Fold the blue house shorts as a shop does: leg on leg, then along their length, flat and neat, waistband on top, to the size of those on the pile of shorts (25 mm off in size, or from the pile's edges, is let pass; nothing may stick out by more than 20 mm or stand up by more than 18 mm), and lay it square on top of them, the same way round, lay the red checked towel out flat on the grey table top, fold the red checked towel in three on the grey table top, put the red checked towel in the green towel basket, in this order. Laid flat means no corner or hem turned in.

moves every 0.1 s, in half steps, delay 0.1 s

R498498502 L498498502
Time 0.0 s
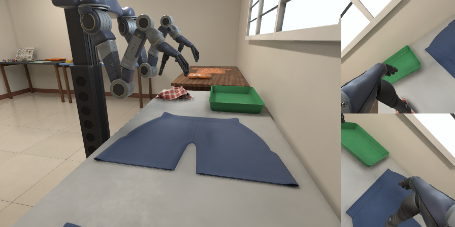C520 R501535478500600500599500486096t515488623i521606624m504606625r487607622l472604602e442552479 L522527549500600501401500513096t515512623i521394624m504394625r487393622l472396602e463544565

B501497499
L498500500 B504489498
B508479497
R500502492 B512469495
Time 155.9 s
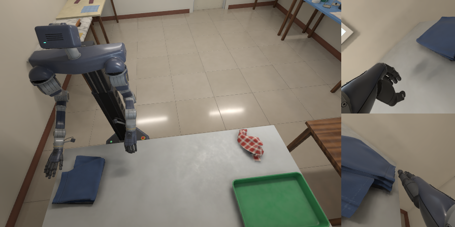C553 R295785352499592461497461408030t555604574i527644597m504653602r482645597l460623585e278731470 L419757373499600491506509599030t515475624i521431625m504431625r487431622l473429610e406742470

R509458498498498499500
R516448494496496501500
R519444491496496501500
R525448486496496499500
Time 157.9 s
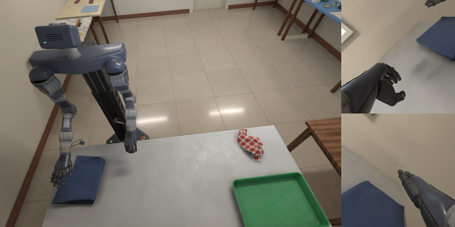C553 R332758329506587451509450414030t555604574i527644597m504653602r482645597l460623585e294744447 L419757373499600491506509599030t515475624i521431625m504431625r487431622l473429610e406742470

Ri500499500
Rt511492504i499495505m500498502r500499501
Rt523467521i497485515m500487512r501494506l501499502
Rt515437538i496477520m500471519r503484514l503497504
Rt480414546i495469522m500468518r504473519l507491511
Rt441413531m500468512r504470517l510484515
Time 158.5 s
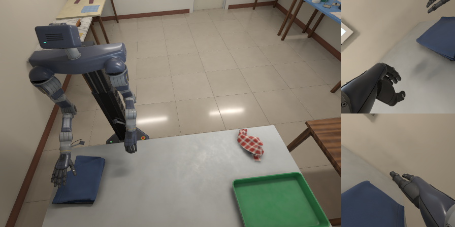C553 R332758329506587450509450414052t577562602i524626614m504633618r484635607l462621588e294744447 L419757373499600491506509599030t515475624i521431625m504431625r487431622l473429610e406742470

Rt449442513i498485507m500480505l508488511
Rt465469499m500488502r502488505l505492506
Rt486489497i500498501l502496503
Rl501498502
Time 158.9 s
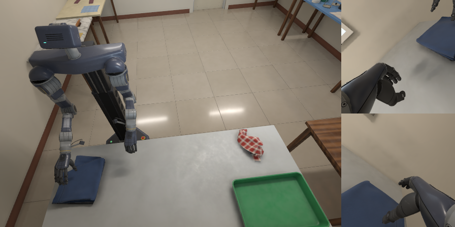C553 R332758329506587451509450414096t520490624i521606624m504607625r487608621l471605601e294744447 L419757373499600491506509599030t515475624i521431625m504431625r487431622l473429610e406742470

Rr500499500l501500500
B499502500
B498506500
B498511500
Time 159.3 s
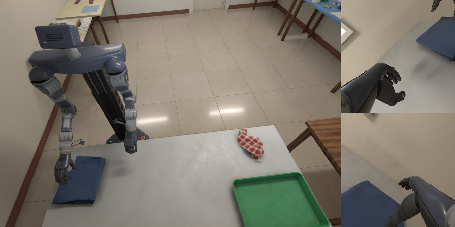C553 R332758329506587451509450414096t515488623i521606624m504607625r488607622l472604602e295744447 L420757373499600491506509599030t515475624i521431625m504431625r487431622l473429610e407742471

B497514500
B496518500
B495521500
B494525500
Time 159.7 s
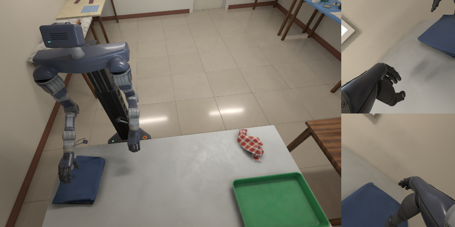C553 R339758332506587451509450414096t515488623i521606624m504607625r488607622l472604602e302744450 L427757375499600491506509599030t515475624i521431625m504431625r487431622l473429610e415742473

B493528500
B492532500
B491535500
B491539500
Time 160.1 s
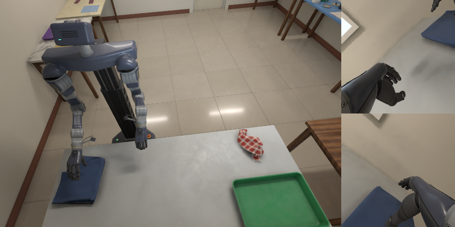C553 R352758336506587451509450414096t515488623i521606624m504607625r488607622l472604602e316744455 L439757380499600491506509599030t515475624i521431625m504431625r487431622l473429610e428742478

B490542500
B489545500
B488547501
B488550501
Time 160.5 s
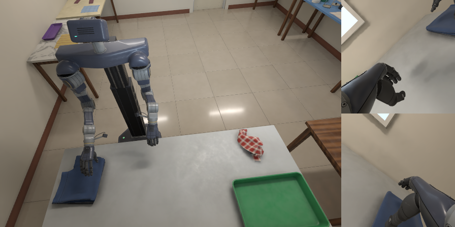C553 R371758343506587451509450414096t515488623i521606624m504607625r488607622l472604602e335744462 L458757387499600491506509599030t515475624i521431625m504431625r487431622l473429610e447742485

B487553500
B487556500
B486558500
B485560500
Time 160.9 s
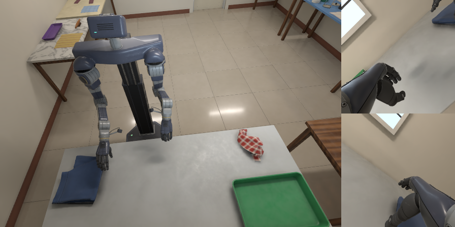C553 R394758351506587451509450414096t515488623i521606624m504607625r488607622l472604602e359744470 L481757395499600491506509599030t515475624i521431625m504431625r487431622l473429610e471742494

B485562500
B485564500
B484566500
B484567500
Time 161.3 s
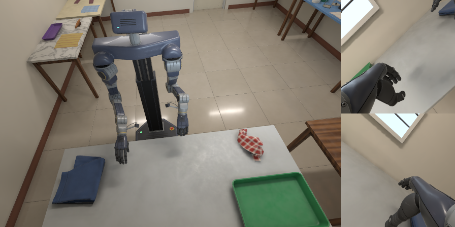C553 R421758361506587451509450414096t515488623i521606624m504607625r488607622l472604602e387744480 L509757405499600491506509599030t515475624i521431625m504431625r487431622l473429610e499742504

B484568500
B483570500
B482571501
B483571501
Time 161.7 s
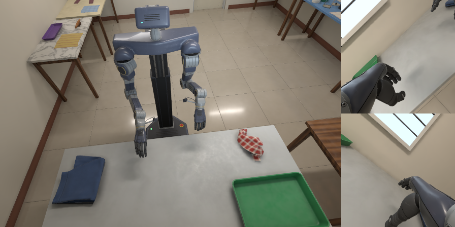C553 R451758372506587451509450414096t515488623i521606624m504607625r488607622l472604602e417744491 L539757416499600491506509599030t515475624i521431625m504431625r487431622l473429610e529742515

B483571500
B483572500
B483572500
B483572500
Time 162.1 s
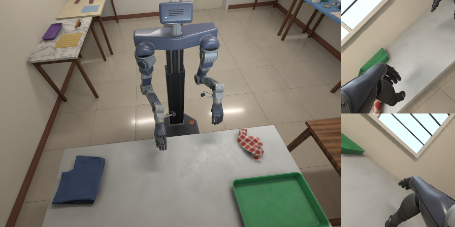C553 R483758383506587451510450414096t515488623i521606624m504607625r488607622l472604602e448744502 L570757427499600491506509599030t515476624i521431625m504431625r487431622l473429610e560742526

B482572500
B482571500
B483570500
B483569501
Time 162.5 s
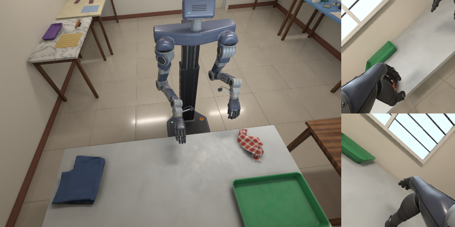C553 R514758395506587450510450414096t515488623i521606624m504607625r488607622l472604602e479744514 L601757439499600491506509599030t515475624i521431625m504431625r487431622l473429610e591742537

B483568501
B484567500
B485566500
B485564500
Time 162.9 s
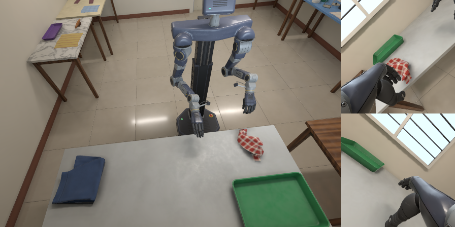C553 R543758406506587451510450414096t515488623i521606624m504607625r488607622l472604602e508744524 L630757450499600491506509599030t515475624i521431625m504431625r487431622l473429610e620742548

B485562500
B485560500
B486558500
B487556500
